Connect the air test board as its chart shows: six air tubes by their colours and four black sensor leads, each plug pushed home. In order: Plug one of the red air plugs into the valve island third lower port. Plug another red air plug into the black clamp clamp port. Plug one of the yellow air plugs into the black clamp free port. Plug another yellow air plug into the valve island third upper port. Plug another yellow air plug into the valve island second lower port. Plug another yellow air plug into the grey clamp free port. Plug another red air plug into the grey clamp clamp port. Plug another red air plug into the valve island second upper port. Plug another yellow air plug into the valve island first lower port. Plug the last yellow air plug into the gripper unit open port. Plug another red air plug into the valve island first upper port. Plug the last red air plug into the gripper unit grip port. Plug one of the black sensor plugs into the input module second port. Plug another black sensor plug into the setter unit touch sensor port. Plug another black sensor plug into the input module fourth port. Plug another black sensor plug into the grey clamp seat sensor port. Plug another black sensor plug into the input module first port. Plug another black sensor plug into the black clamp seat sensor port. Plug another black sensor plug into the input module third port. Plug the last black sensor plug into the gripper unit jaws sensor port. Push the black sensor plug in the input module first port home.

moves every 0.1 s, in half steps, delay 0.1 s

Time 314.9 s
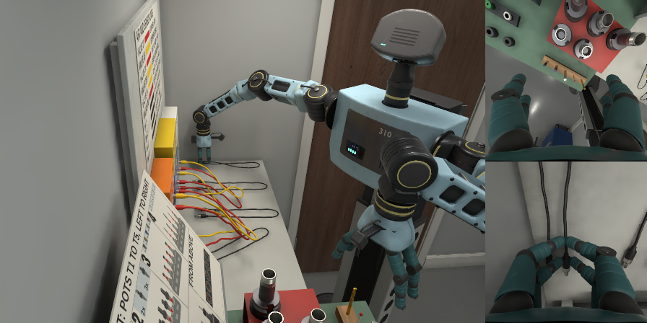C529 R473697602504600501510500401000t519492629i519506628m481512630r481488630e534597583 L566615364500600500440500580112t519566631i519434631m481434631r481566631e636593362

R546396445499500502500
R536394425
R528398407499498502500
R524402391499498502500
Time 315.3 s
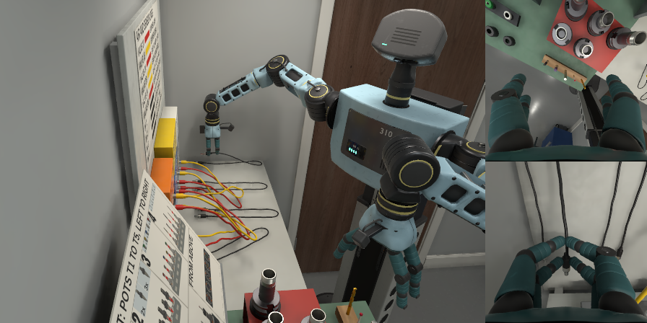C529 R480682594502600501510500401000t519492629i519506628m481512630r481488630e545589588 L567615364500600500440500580112t519566631i519434631m481434631r481566631e636593362

R520406380
R519410373499500502500
R517412368
R517414366497500500500
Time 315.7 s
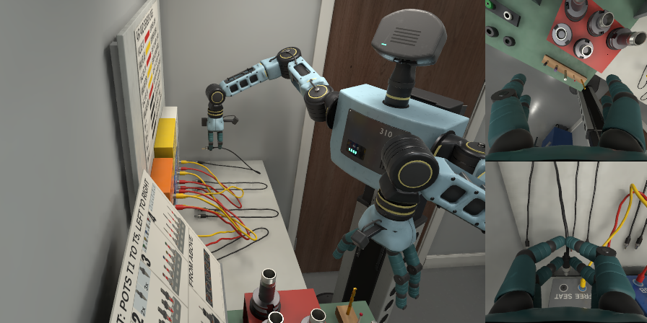C529 R484664572500600501511501401000t519492629i519506628m481512630r481488630e553581589 L567615364500600500440500580112t519566631i519434631m481434631r481566631e636593362

R515414364497498500500
R515414364496498502500
R517414366
R515414367499500502500
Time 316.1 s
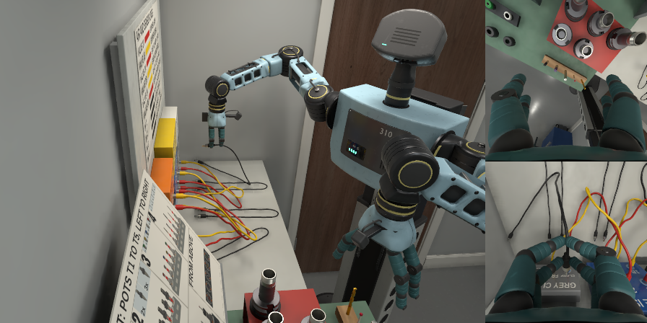C529 R486649548499600500512501401000t519492629i519505628m481512630r481488630e550582588 L567615364500600500440500580112t519566631i519434631m481434631r481566631e636593362

R511420369499500502500
R504430371499498502500
R495448376
R482466384
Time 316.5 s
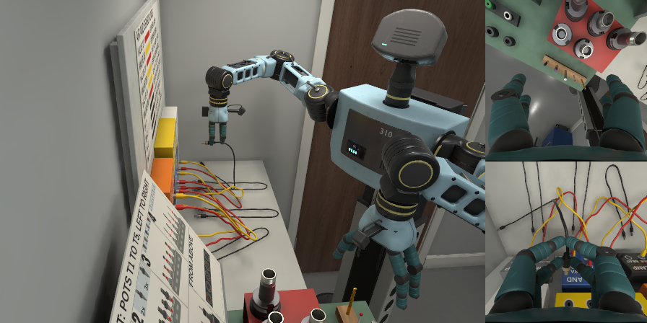C529 R487636526498600501512501401000t519492629i519505628m481512630r481488630e535588583 L567615364500600500440500580112t519566631i519434631m481434631r481566631e636593362

R469486396497500500500
R460502409
R454510428
R453514448499500502500e451536444
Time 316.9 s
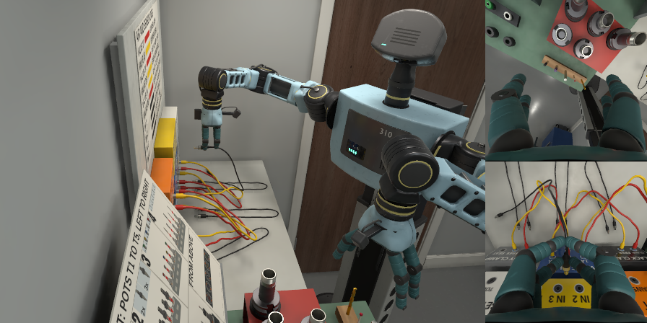C529 R482634511498600500512500401000t519492629i519505628m481511630r481489630e523597574 L567615364500600500440500580112t519566631i519434631m481434631r481566631e636593362

R455512469
R459510483
R474506493
hold
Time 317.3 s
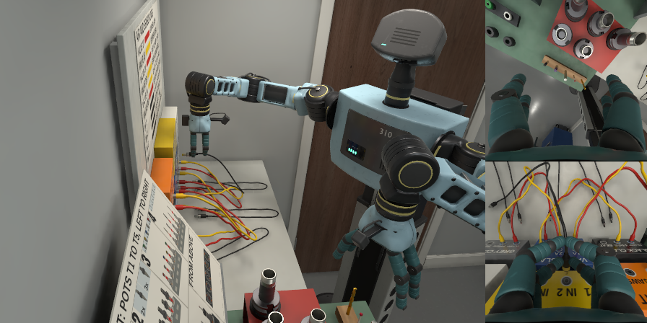C529 R474636504498600500512500401000t519492629i519505628m481511630r481489630e516602565 L567615364500600500440500580112t519566631i519434631m481434631r481566631e636593362

R497500500
hold
hold
hold
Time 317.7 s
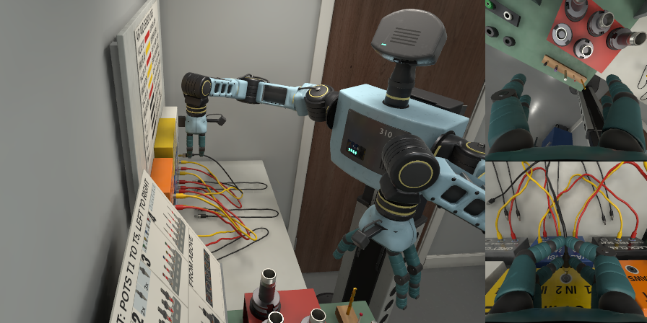C529 R472636503497600500512500401000t519492629i519505628m481511630r481489630e515603564 L567615364500600500440500580112t519566631i519434631m481434631r481566631e636593362

hold
R502500501
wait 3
R500498500
R496498502500496503500
R492496501500494503500
R490498499500494503500
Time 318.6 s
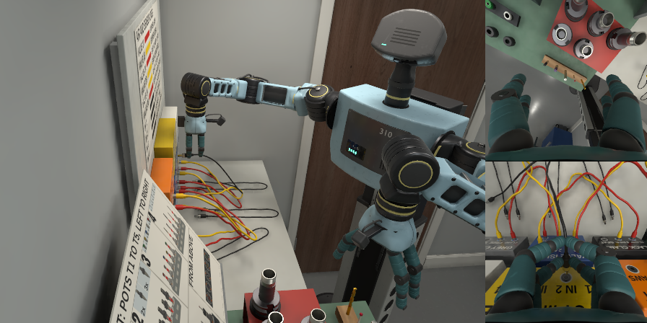C529 R471636503497600500514500401000t519492629i519506628m481511630r481489630e515603564 L567615364500600500440500580112t519566631i519434631m481434631r481566631e636593362

R490500499
R490502499
R492502501
R493500499
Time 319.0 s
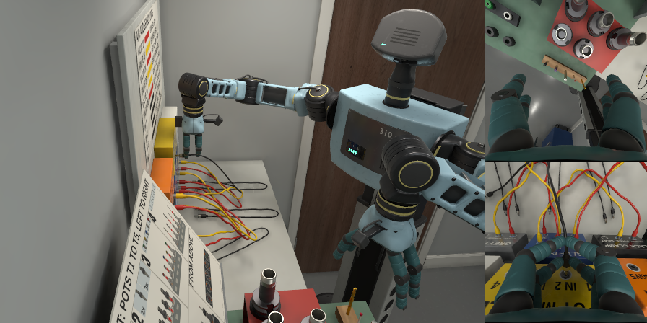C529 R469636503496600500516500401000t519492629i519506628m481511630r481489630e514603563 L567615364500600500440500580112t519566631i519434631m481434631r481566631e636593362

hold
hold
hold
R499500502
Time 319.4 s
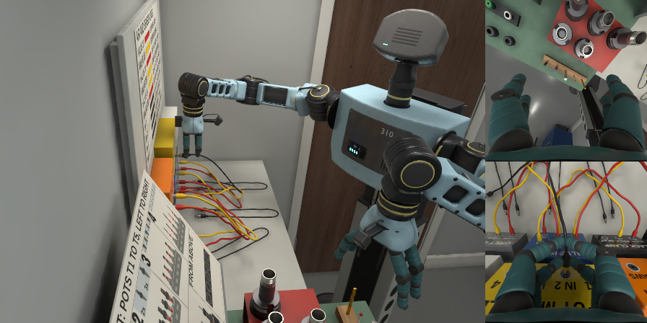C529 R469636503496600500516500401000t519492629i519506628m481511630r481489630e514604562 L567615364500600500440500580112t519566631i519434631m481434631r481566631e636593362

hold
hold
hold
hold
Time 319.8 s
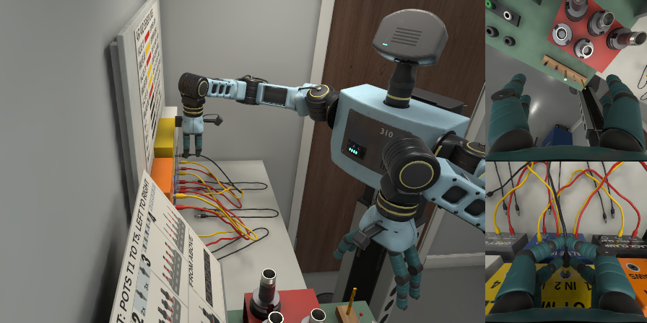C529 R469636503496600500516500401000t519492629i519506628m481511630r481489630e514603563 L567615364500600500440500580112t519566631i519434631m481434631r481566631e636593362

hold
hold
hold
R499500502499500502500
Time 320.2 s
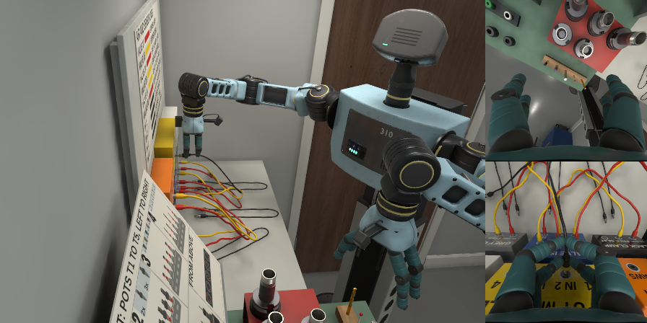C529 R469636503496600500516500401000t519492629i519506628m481511630r481489630e514603563 L567615364500600500440500580112t519566631i519434631m481434631r481566631e636593362

R502500501
R503498503
R502496504
hold
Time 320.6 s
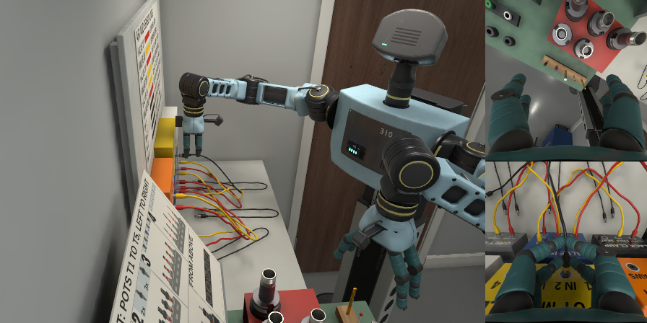C529 R469636503495600499516500401000t519492629i519506628m481511630r481489630e515603563 L567615364500600500440500580112t519566631i519434631m481434631r481566631e636593362

R497496503
R493496502
R492498501
R490500499
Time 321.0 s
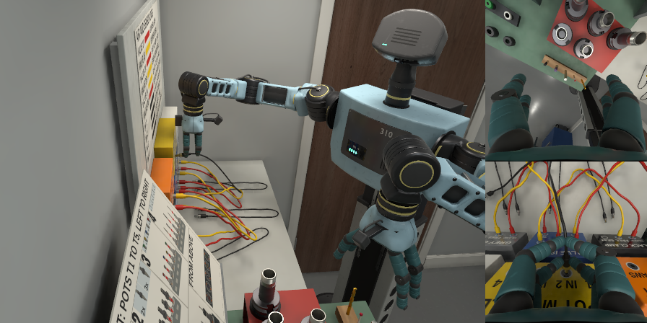C529 R469636504496600499516500401000t519492629i519505628m481511630r481489630e514603563 L567615364500600500440500580112t519566631i519434631m481434631r481566631e636593362

hold
hold
R499502502
hold
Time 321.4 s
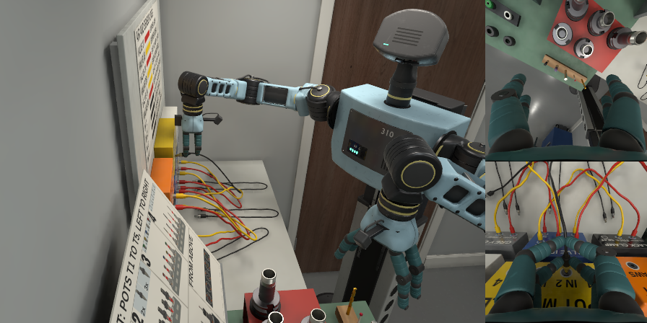C529 R469636503496600499516500401000t519492629i519505628m481511630r481489630e514603563 L567615364500600500440500580112t519566631i519434631m481434631r481566631e636593362

hold
hold
hold
hold
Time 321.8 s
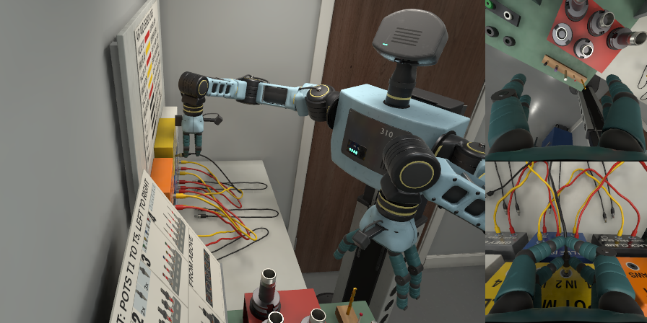C529 R469636503496600499516500401000t519492629i519505628m481511630r481489630e514603563 L567615364500600500440500580112t519566631i519434631m481434631r481566631e636593362

hold
hold
R499498502
R502496504
R503496505
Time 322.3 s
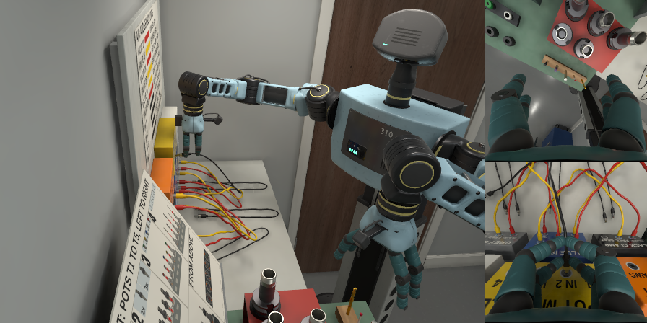C529 R469636503496600499516500401000t519492629i519505628m481511630r481489630e514603563 L567615364500600500440500580112t519566631i519434631m481434631r481566631e636593362

R503494505
R502494504
R497496503
R494498500
